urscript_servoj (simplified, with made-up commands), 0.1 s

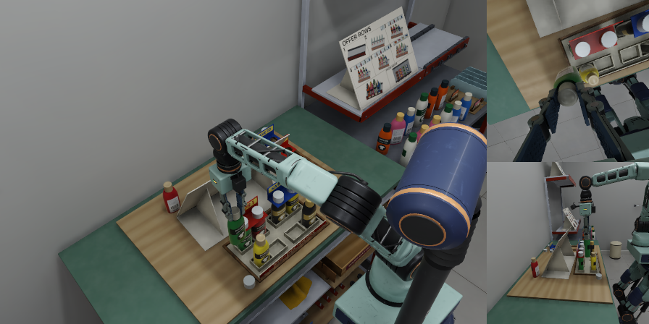R joints -83 33 -78 92 32 82 8, 434 226 295, -1 1 -100, -10 -100 -1, 29. Torso joints 374. Base. Camera -199 662 1239, 57 -43 -70, -65 -76 -6
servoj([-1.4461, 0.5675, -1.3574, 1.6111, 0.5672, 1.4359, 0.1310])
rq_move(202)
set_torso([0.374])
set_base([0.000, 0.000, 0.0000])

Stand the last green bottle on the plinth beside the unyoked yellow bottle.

servoj([-1.4648, 0.4991, -1.4400, 1.6648, 0.5041, 1.4475, 0.0872])
rq_move(252)
